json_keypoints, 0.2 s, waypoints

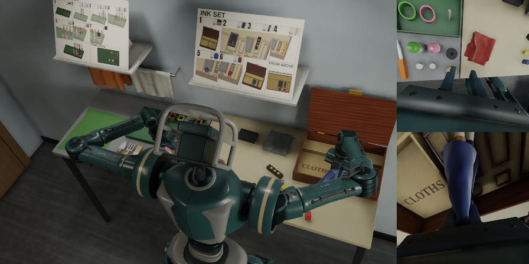R 450 -379 52, -28 8 -96, -26 -97 -1, 22. L 317 307 181, 14 -21 -97, -18 -97 19, 33. Base. Camera -568 -419 1512, 56 36 -75, 39 -91 -15
{"right": {"points": [483.4, -388.8, 166.5, 455.7, -358.9, 51.7, 444.8, -399.5, 51.5]}, "left": {"points": [299.7, 332.9, 296.5, 311.9, 281.4, 185.6, 321.3, 332.8, 175.5]}, "base": [0.0, 0.0, 0.000]}

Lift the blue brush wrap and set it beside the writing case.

{"right": {"points": [478.8, -387.4, 174.8, 456.3, -360.8, 58.5, 446.5, -397.1, 58.1]}, "left": {"points": [299.8, 333.0, 296.5, 312.0, 281.5, 185.5, 321.4, 332.9, 175.5]}, "base": [0.1, 0.0, 0.000]}
